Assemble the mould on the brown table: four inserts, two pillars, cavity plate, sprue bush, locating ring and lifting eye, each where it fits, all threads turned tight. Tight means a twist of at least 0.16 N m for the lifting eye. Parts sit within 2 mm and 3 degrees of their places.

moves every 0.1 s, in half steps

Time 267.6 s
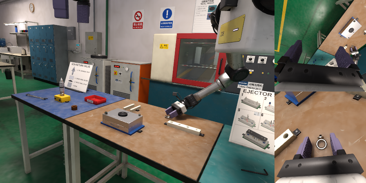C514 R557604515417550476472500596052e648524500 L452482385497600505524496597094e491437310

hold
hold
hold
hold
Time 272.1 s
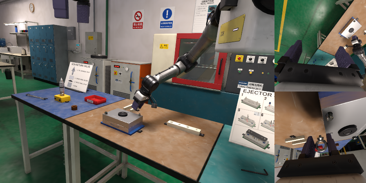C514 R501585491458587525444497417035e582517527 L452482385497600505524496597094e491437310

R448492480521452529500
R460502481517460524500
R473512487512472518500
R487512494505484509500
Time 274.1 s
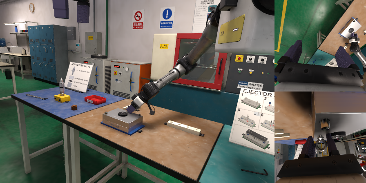C514 R493589488438576520468500405035e581520524 L452482385497600505524496597094e491437310

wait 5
R500500500500500500513
hold
hold
hold
hold
R500500500
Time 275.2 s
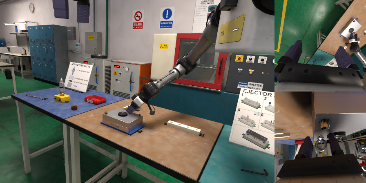C514 R493589488438576520468500405048e581520524 L452482385497600505524496597094e491437310

hold
R508492497
R517480494500500498484
R519462494500496496500
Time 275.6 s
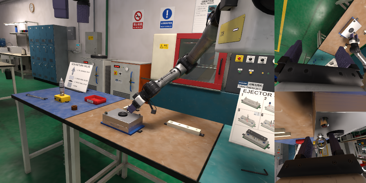C514 R496587487439577520469500405048e582519525 L452482385497600505524496597094e491437310

R510450497499490494500
R502458500499474488500
R496478504500456480500
R494492503503448476500
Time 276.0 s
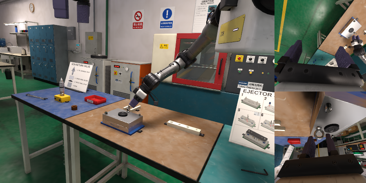C514 R496580487444583507491503400032e581511531 L452482385497600505524496597094e491437310

R493496505503446476500
R496498504503446474500
R495498505503446474500
R495498507505444476500
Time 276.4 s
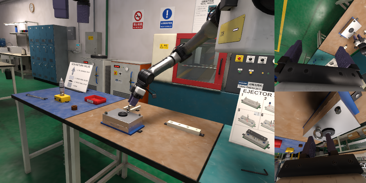C514 R495579488460591491529503404032e574502534 L452482385497600505524496597094e491437310

R497498508509444477500
R497498508511444477500e458472499
R497498508513444477500e456478495
R495496509516446480500e460482493
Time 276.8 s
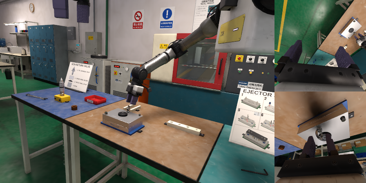C514 R494579490480597487565503424032e566496535 L451482385497600505524496597094e491437310

R497496510518444482500
R495496511518446484500
R495498511518446484500
R495498511518450484500
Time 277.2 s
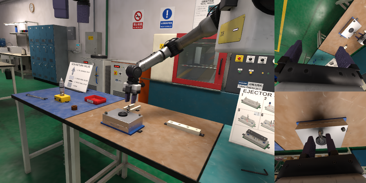C514 R493578492495600495589502454032e559494532 L452482385497600505524496597094e491437310

R497498510516458486500
R497498506509476493500
hold
hold
